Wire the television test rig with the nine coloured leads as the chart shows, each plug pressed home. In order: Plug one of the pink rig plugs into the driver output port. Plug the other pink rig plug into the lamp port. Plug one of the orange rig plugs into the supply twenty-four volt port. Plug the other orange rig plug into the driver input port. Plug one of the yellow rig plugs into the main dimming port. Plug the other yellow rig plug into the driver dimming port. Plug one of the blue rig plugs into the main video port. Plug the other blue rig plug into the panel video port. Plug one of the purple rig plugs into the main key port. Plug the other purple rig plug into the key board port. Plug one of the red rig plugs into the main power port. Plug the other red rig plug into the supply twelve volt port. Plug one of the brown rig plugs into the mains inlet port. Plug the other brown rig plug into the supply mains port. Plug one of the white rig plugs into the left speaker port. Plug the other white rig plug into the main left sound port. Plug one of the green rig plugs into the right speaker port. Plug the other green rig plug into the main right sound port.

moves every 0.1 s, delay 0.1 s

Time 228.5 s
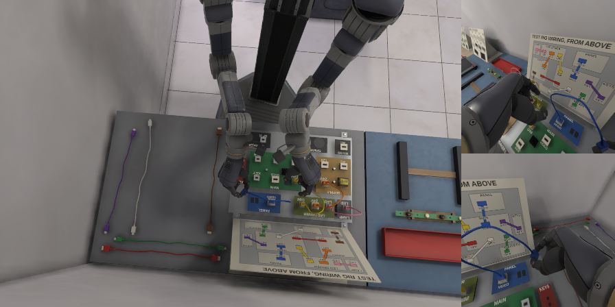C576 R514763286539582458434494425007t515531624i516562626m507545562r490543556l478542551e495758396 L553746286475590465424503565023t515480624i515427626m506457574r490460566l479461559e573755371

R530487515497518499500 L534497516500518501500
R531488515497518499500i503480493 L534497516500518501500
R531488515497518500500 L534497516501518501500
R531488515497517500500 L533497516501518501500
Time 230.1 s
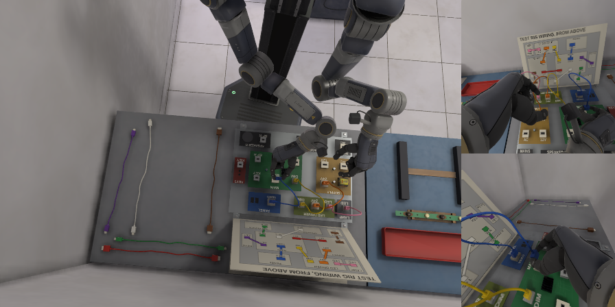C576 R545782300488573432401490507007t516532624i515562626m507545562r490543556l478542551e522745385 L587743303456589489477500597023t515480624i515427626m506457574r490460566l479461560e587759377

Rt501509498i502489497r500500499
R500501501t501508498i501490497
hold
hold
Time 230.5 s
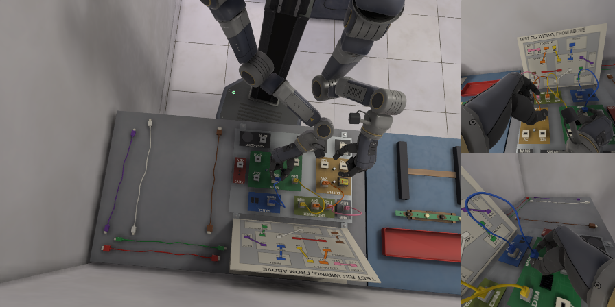C576 R545787300488573432401490506007t516531624i516562626m507545562r490543556l478542551e522745385 L586743303456589489477500597023t515480624i515427626m506457574r490460566l479461560e587759377

hold
hold
R499499501 L499500502
R498499501 L498500502
hold
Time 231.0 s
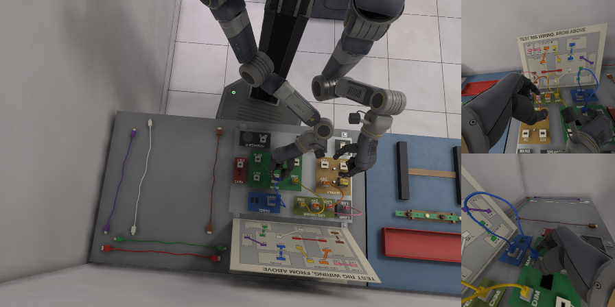C576 R545787300488573433401490506007t516531624i515562626m507545562r490543556l478542551e522745385 L587743303456589489477500597023t515480624i515427626m506457574r490460566l479461560e587759378

hold
hold
R498502501
R497504501
R498504501
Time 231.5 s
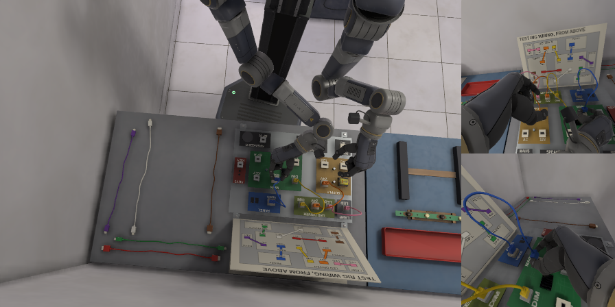C576 R545787300488573433401490506007t516531624i515562626m507545562r490543556l478542551e522746386 L586743303456589489477500597023t515480624i515427626m506457574r490460566l479461560e587759378

R499504501t500510497
R501502501
R503501501
R503501501
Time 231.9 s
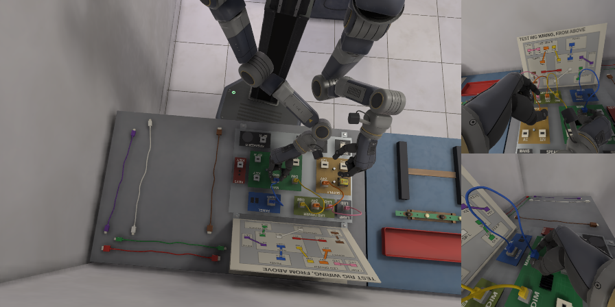C576 R544789300488573433401490506007t516531624i515562626m507545562r490543556l478542551e522745385 L586743303456589489477500597023t515480624i515427626m506457574r490460566l479461560e587759378

hold
R498501502
R496501502t500511497i502488496
R497501501t500513496i502486495
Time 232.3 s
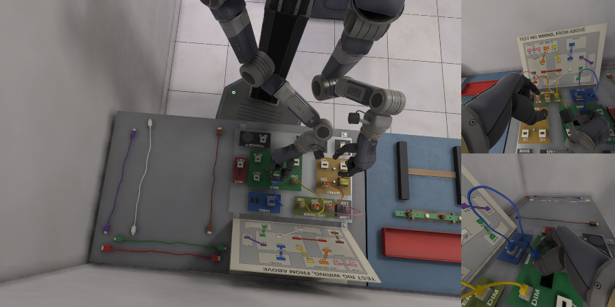C576 R545789300488573432401490506007t516532624i515563626m507545562r490543556l478542551e523745385 L586743303456589489477500597023t515480624i515427626m506457574r490460566l479461560e587759378

R499501501t500515495i503484495
Rt500517494i503483494
Rt500519494i503481494
Ri503479493
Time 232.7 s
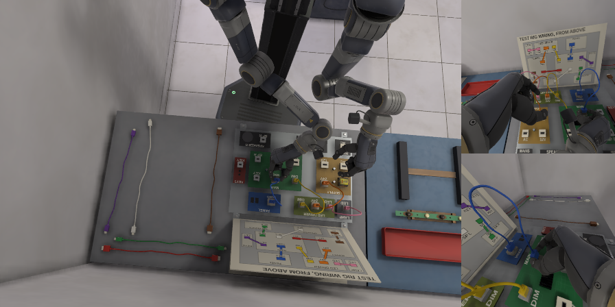C576 R545789300488573432401490506006t516532624i516562626m507545562r490543556l478542551e522745385 L586743303456589489477500597023t515480624i515427626m506457574r490460566l479461560e587759378

hold
R499501501501500500500t501519493
R499500501505500500500
R499500501510500499500
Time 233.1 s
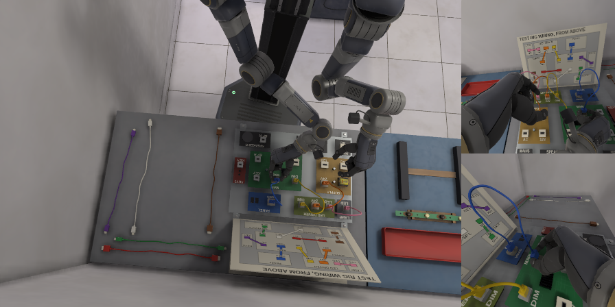C576 R545789300488573433401490506006t516532624i515562626m507545562r490543556l478542551e522745385 L586743303456589489477500597023t515480624i515427626m506457574r490460566l479461560e587759378

R499499501512500499500
R500499502512500499500
R500500502512501500500
R500500502512501500500
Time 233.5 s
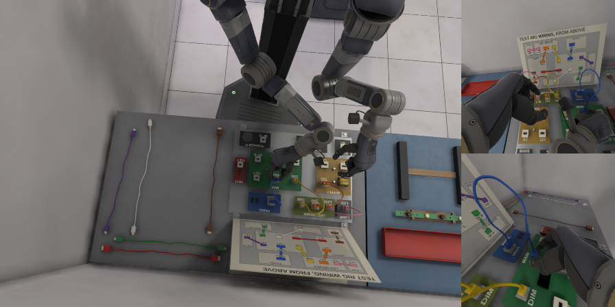C576 R545789301489583445401490505006t516532624i515562626m507545562r490543556l478542551e524743383 L586743303456589489477500597023t515480624i515427626m506457574r490460566l479461560e587759378

R499499502508500499500t499519494i504479492
R499500502
hold
hold
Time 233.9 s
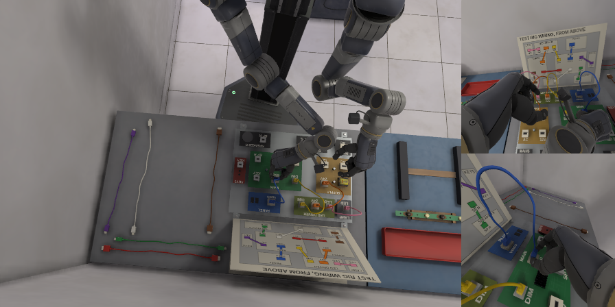C576 R545789301489589455401490504006t516532624i517562626m507545562r490543556l478542551e526740380 L586743303456589489477500597023t515480624i515427626m506457574r490460566l479461560e587759378

R499501502t500523491i503476490
R500502502500501501500t501529488i504471487
R500503502t501530487i502470486
R499503502
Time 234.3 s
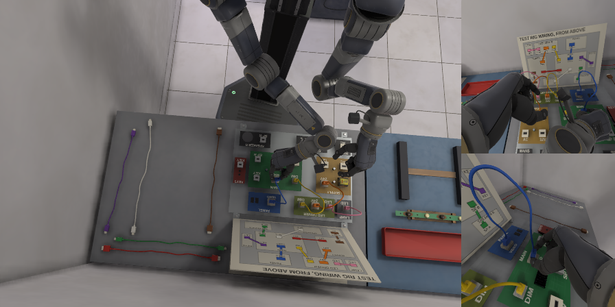C576 R545789301488588455401489505006t516532624i520562626m507545562r490543556l478542551e526740380 L586743303456589489477500597023t515480624i515427626m506457574r490460566l479461560e587759378

R499504503t502529487
R499505503501501501500
hold
R499505502501500500500
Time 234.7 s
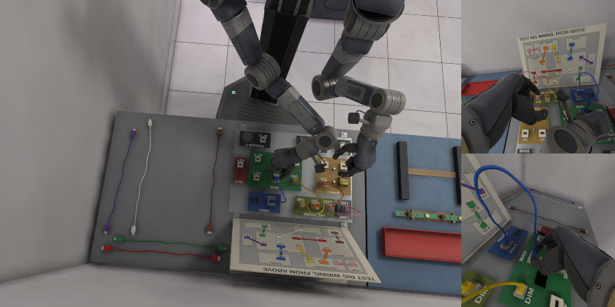C576 R545790301487588455401488506005t516533624i517562626m507545562r490543556l478542551e527739380 L586743303456589489477500597023t515480624i515427626m506457574r490460566l479461560e587759378

hold
hold
R499505503501501499500
R499506503
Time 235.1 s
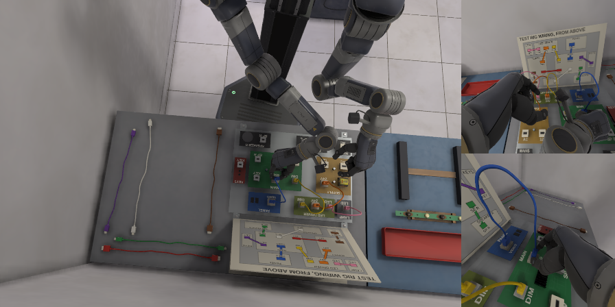C576 R545790301487588455401488506005t516533623i517562626m507545562r490543556l478542551e527739379 L586743303456589489477500597023t515480624i515427626m506457574r490460566l479461560e587759378

R499507502501501499500
R499508502501501499500
R499508502
R499509502
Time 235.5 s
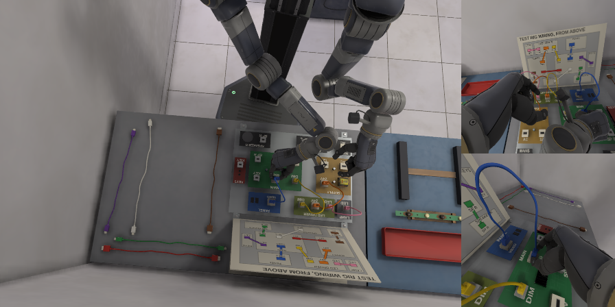C576 R545790301487588455401489507005t516534623i517563626m507545562r490543556l478542551e527738379 L586743303456589489477500597023t515480624i515427626m506457574r490460566l479461560e587759378

R499510502t501527488i504468485
R499508502
hold
hold
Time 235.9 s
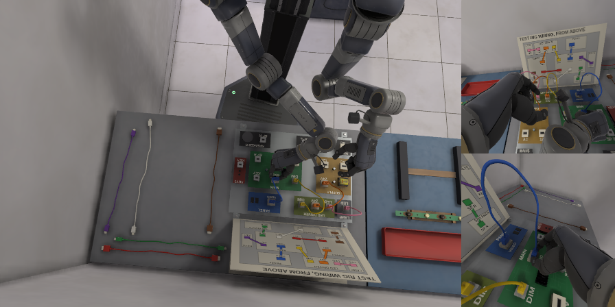C576 R545792301487588455401489508005t517534623i517563626m507545562r490543556l478542551e528738379 L586743303456589489477500597023t515480624i515427626m506457574r490460566l479461560e587759378

hold
hold
R499503501t500515495i501481493 Lt500498500i500502500
R499500501t500501500i500498500 Lt501491498i501510498m500500499r500500498l500500499
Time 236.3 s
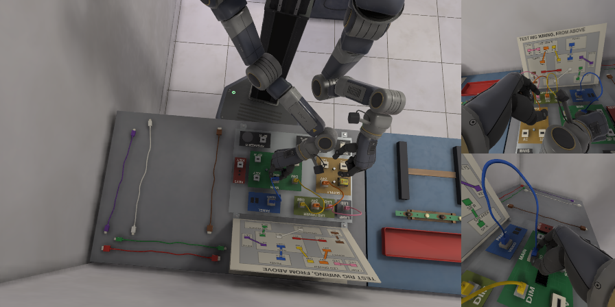C576 R545792302487588455401489508004t517535623i517564626m507545562r490543556l478542551e528738379 L586743303456589489477500597023t515480624i515427626m506457574r490460566l479461560e587759378

R499500501t500499500i500501500 Lt500497500i500504500m500500501r499500500l500499500
R499500501500501500500t500497500i501502500 Lt500493499i500508499m500499500r500500499l500500499
R499496501t500497500i501503500 Lt501485497i502514496m500500497r500500497l501499498
R499490501t499494500i500505499m500499502r500499502l500500501 Lt499502500i499498500m500499500r500500501l501500500
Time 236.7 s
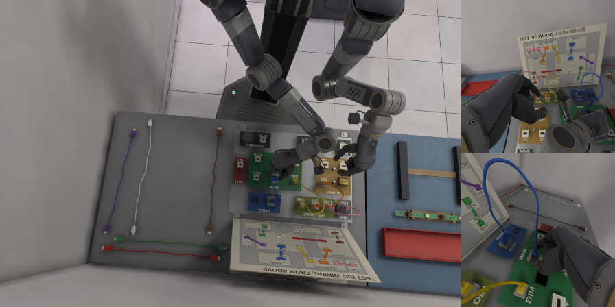C576 R545792301487589456401489508008t517532623i517566627m507545562r490543556l478542551e528738379 L586743303456589489477500597014t516474624i516433625m506457574r490460566l478461559e587759378

R499479501499499500500t499494500i499504499m500499506r500498504l501499504 Lt499506501m500500501r500500501l500500501
R499469501499498500500t499495501i498502499m500500507r500498507l500499503
R499459501499495499500t499497501i498500500m500500506l501498505 Lt500504501
R499453501499492498500i499499500m499500506l500500503
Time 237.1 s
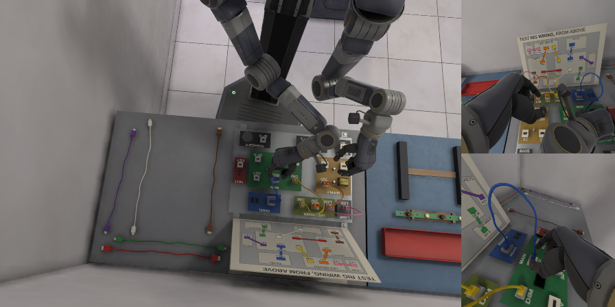C576 R545783301488589455401490507016t516526624i516571626m507544568r490541560l478541554e526739380 L586743303456589489477500597015t515474624i515432625m506456574r490460566l479461559e587759378

R498450502498489498500r500500502l500500503
R497449502497486498500t499500500r500500502l500500502
R497451502497485497500r500500502
R494454502497485497500m500500501r500500502l501500501
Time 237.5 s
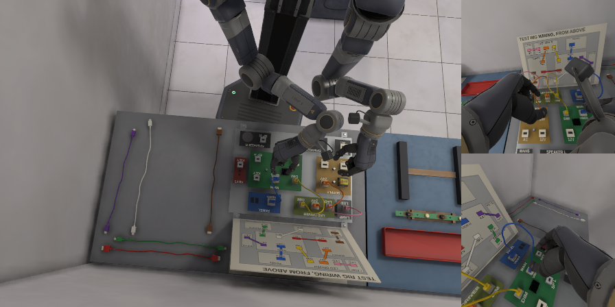C576 R545761302499588452401493490017t516524624i515570626m506543573r490541564l478540558e521744382 L586743303456589489477500597017t515476624i515431625m506456574r490460566l478461559e587759378

R486465504497485497500l501500501
R477478508497484497500
R468490510497483497500l500499501
R463496512497483497500 L498499501500500499500
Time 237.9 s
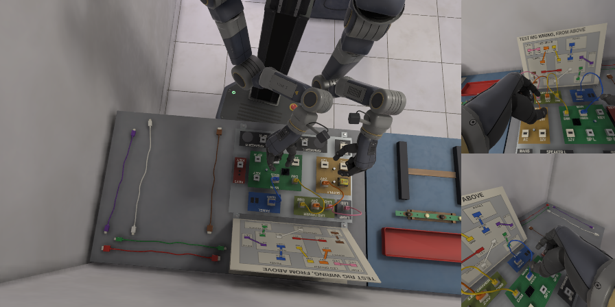C576 R540746303515585450406498467017t515524624i515570626m506543574r490541566l479540559e514749385 L586743303456589489477500597017t515476624i515431625m506456574r490460566l478461559e587759378

R461498513497483497500 L497497499500502498500
R461499512497483497500 L496495495499504496500
R461499512496484497500 L493492489497507492500
R462499512497484496500 L490490486496510490500
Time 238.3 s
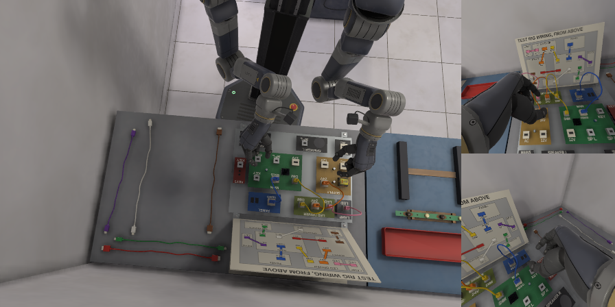C576 R524745308533582454418500443017t515524624i515570626m506543574r490541566l478539560e500757397 L585742302459591490480501598017t515476624i515431625m506456574r490460566l478461559e586759375

R462499512497483496500 L489488484496511489500
R461499512497483497500 L488488483496511488500
R462498512497483497500 L488488484496511488500
R463499511497483497500 L489488484496512488500
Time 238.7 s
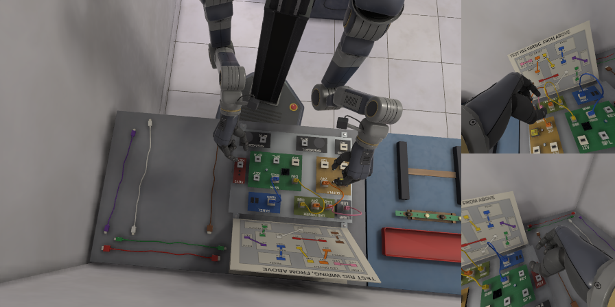C576 R507744313548578460435501424017t515524624i515570626m506543574r490541566l478539560e492760409 L581738294473596491497509600017t515476624i515431625m506456574r490460566l478461559e585755365

R463499511497483497500 L489488483496512488500
R466499511497484497500 L489489483496511488500
R475498508497487497500 L488489484496511488500
R484499506498491498500 L488488484496512488500
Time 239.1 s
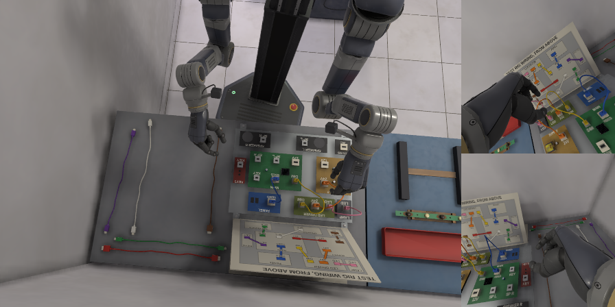C576 R491744317561574471456500410017t515524624i515570626m506543574r490541566l478539560e491760409 L577733286490599489517512598017t515476624i515431625m506456574r490460566l478461559e583751356

R492499504 L489488484496512488500
R498499502500499500500 L490489484496512489500
L490489485495511489500
L489489485495511489500
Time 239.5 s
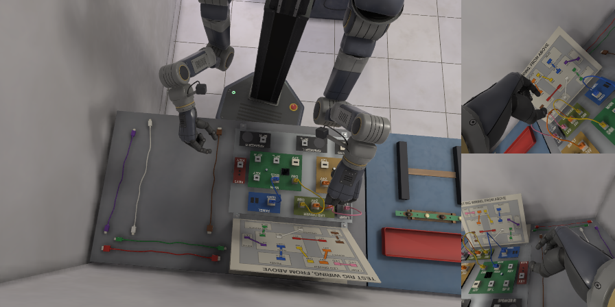C576 R486744319564572475464500407017t515524624i515570626m506543574r490541566l478539560e490760407 L573728278506599484537512592017t515476624i515431625m506456574r490460566l478461559e583746348

L488489484496512488500
L489489484496512488500
L489489484496511489500
L489489485496511489500
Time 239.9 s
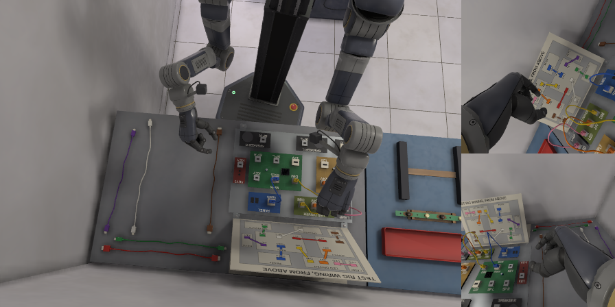C576 R487744319564572475464500407017t515524624i515570626m506543574r490541566l478539560e490760407 L568723270521595476555509583017t515476624i515431625m506456574r490460566l478461559e583741342

L490489485496512489500
L491490486496511489500
L493493490497508492500
L495495494498505495500
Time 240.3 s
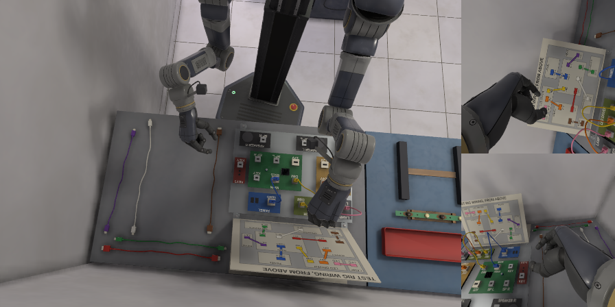C576 R487743319564572475464500407017t515524624i515570626m506543574r490541566l478539560e490760407 L564718262532589467569502572017t515476624i515431625m506456574r490460566l478461559e583735336

hold
L500499501499501500500
hold
hold
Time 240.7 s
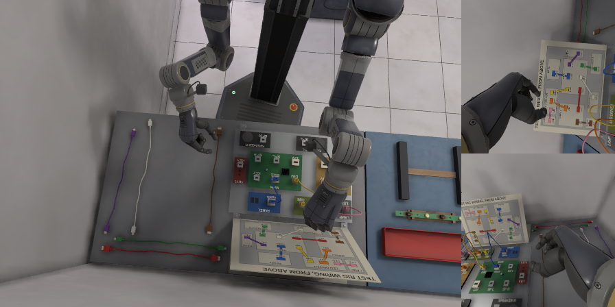C576 R487743319564572475464500407017t515524624i515570626m506543574r490541566l478539560e490760407 L563717260535587464573500569017t515476624i515431625m506456574r490460566l478461559e583734335

L500499501
hold
R501500501
hold
R501500501
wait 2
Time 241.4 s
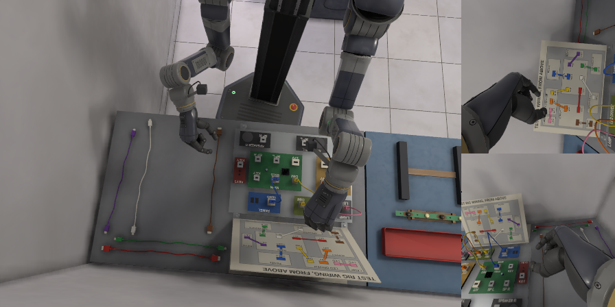C576 R487744319564572475464500407017t515524624i515570626m506543574r490541566l478539560e490760407 L563717260534587464573500569017t515476624i515431625m506456574r490460566l478461559e583734335

B501501497
B505503487
B511506473
B517508460
L500501498 B522510449
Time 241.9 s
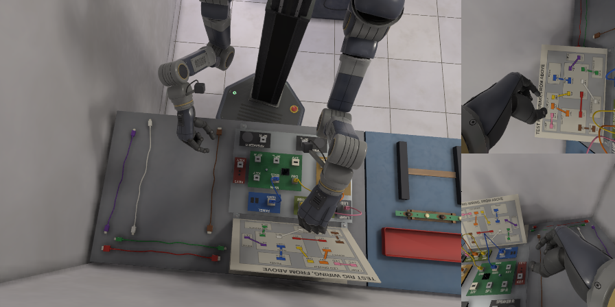C576 R483743319563572472460499408017t515524624i515570626m506543574r490541566l478539560e490760407 L557717258533587462576500565017t515476624i515431625m506456574r490460566l478461559e580734331

B526512439
B529514432
B531514429
B531514428
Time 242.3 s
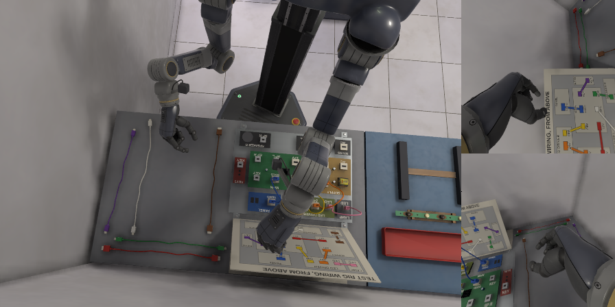C576 R467744319557572461444500417017t515524624i515570626m506543574r490541566l478539560e490760405 L528717246525587457586500551017t515476624i515431625m506456574r490460566l478461559e564734314

B530514430
B527513435
B524511442
B520509452
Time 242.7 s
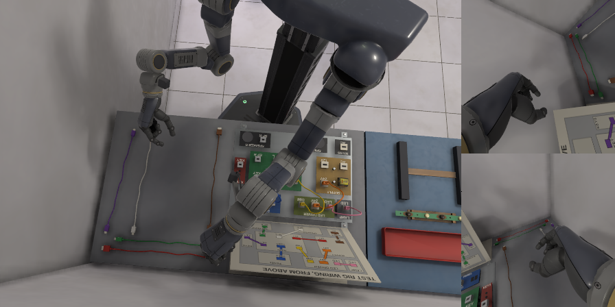C576 R449744324547572450427500431017t515524624i515570626m506543574r490541566l478539560e489760403 L493718239515587453595500531017t515476624i515431625m506456574r490460566l478461559e542734298

B515507464
B510505477
hold
B501501498
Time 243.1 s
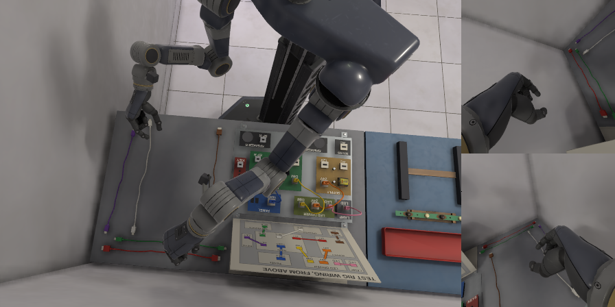C576 R439744328541572445420500440017t515524624i515570626m506543574r490541566l478539560e489760402 L473717239510587451598500520017t515476624i515431625m506456574r490460566l478461559e529734292

B500500499
B501501497
B502501495
B503502493
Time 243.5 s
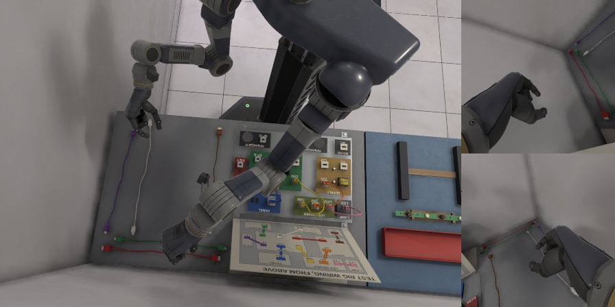C576 R439744329541572444419499441017t515524624i515570626m506543574r490541566l478539560e489760402 L472717239509587451598500519017t515476624i515431625m506456574r490460566l478461559e528734291

B503502492
B504502491
B505502489
B505502488
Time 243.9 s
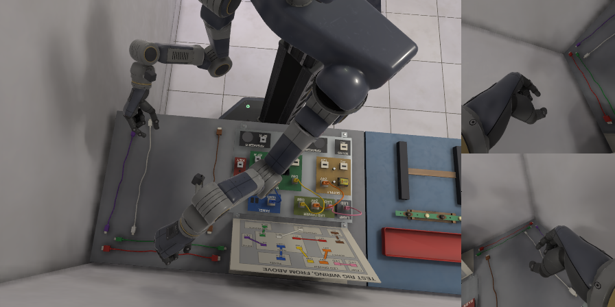C576 R437744330539572443418500443017t515524624i515570626m506543574r490541566l478539560e488760402 L468717239508587451599500516017t515476624i515431625m506456574r490460566l478461559e525734290

B505503487
B506503487
B506503486
B506503485
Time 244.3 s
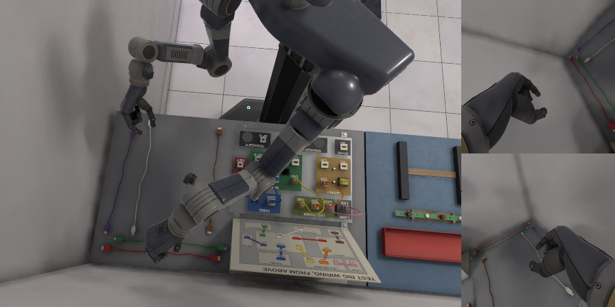C576 R434744332537572442416500446017t515524624i515570626m506543574r490541566l478539560e488760401 L461717240506587450599500513017t515476624i515431625m506456574r490460566l478461559e521734288

B506504484
B507504483
B507504483
B507504483
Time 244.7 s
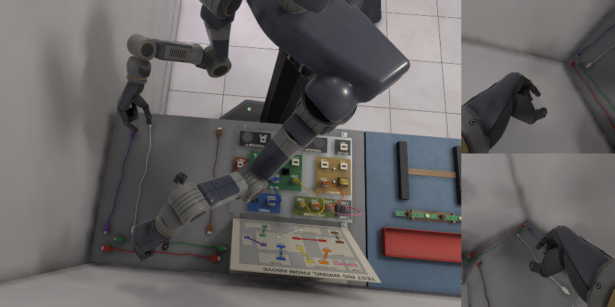C576 R430744334534572440413500450017t515524624i515570626m506543574r490541566l478539560e488760401 L453717241504587450600500508017t515476624i515431625m506456574r490460566l478461559e515734287

B507503483
B508503483
B507504483
B507504483
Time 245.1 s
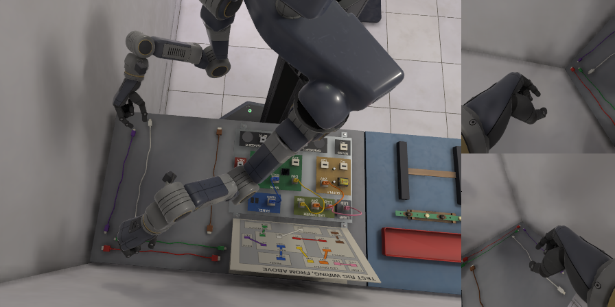C576 R426744337531572438411500455017t515524624i515570626m506543574r490541566l478539560e487760400 L444717243501587450600500502017t515476624i515431625m506456574r490460566l478461559e508734285

B507503483
B507503484
B506504485
B506503486
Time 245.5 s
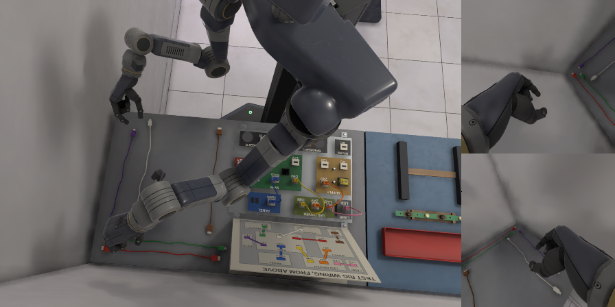C576 R423744340528572437409500460017t515524624i515570626m506543574r490541566l478539560e487760400 L435717245498587450600500497017t515476624i515431625m506456574r490460566l478461559e502734284

B505503486
B505503487
B505503489
B504502490
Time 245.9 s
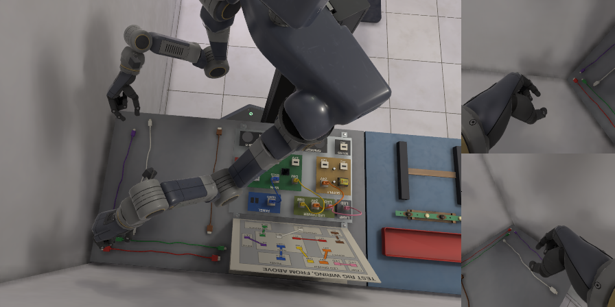C576 R420744342525572436407500464017t515524624i515570626m506543574r490541566l478539560e487760400 L429717247496587450600500493017t515476624i515431625m506456574r490460566l478461559e497734283

B504502491
B503501492
B503501494
B502501496
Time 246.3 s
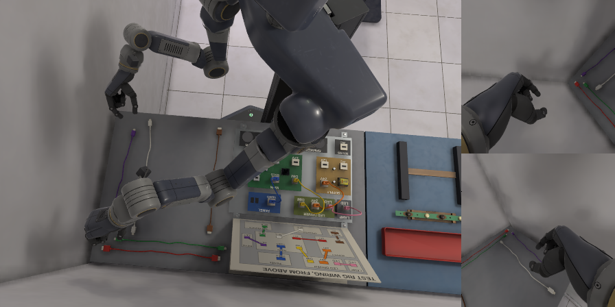C576 R418744344523572435406500466017t515524624i515570626m506543574r490541566l478539560e487760400 L424717248495587450600500490017t515476624i515431625m506456574r490460566l478461559e493734283

B501501497
hold
hold
hold
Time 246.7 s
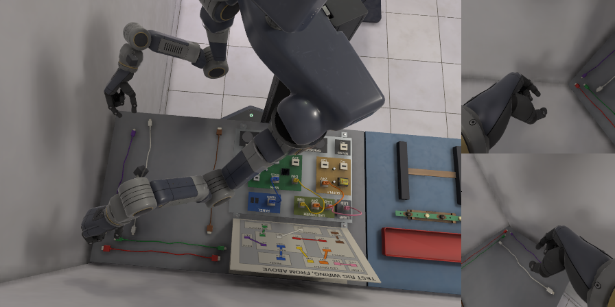C576 R417744345522572435406500467017t515524624i515570626m506543574r490541566l478539560e487760400 L422717249494587450599500489017t515476624i515431625m506456574r490460566l478461559e492734282

hold
hold
hold
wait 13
L497507501
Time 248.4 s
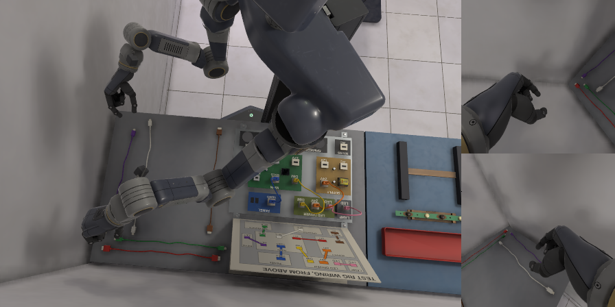C576 R417744345522572435406500467017t515524624i515570626m506543574r490541566l478539560e487760400 L423717249494587450599500489017t515476624i515431625m506456574r490460566l478461559e492734282

L493516502499500500500
L487528504497501500500
L482538505496501501500
L480543505497501501500
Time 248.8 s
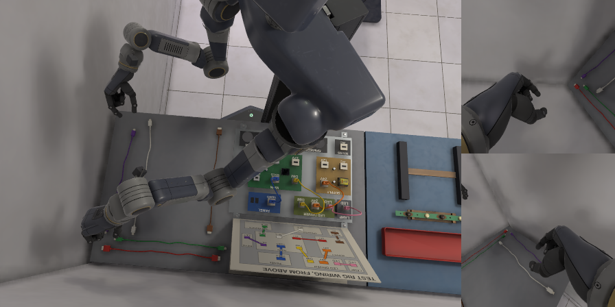C576 R417744345522572435406500467017t515524624i515570626m506543574r490541566l478539560e487760400 L419724249494586449599500489017t515476624i515431625m506456574r490460566l478461559e494737285

L480545505497501501500
L479545505496501501500
L479545505496501501500
L479545505496501501500
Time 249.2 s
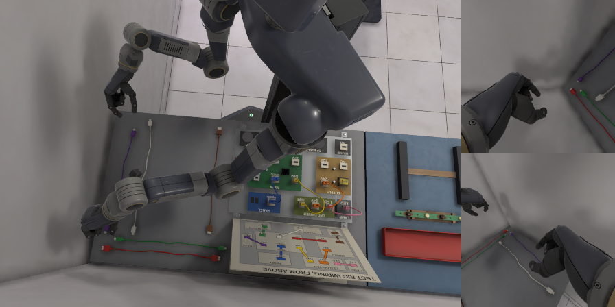C576 R417744345522572435406500467017t515524624i515570626m506543574r490541566l478539560e487760400 L409744251493583444599500487017t515476624i515431625m506456574r490460566l478461559e499744289

L479545506496501501500
L479545506496501501500
L479544504496501502500
L480544505497501502500
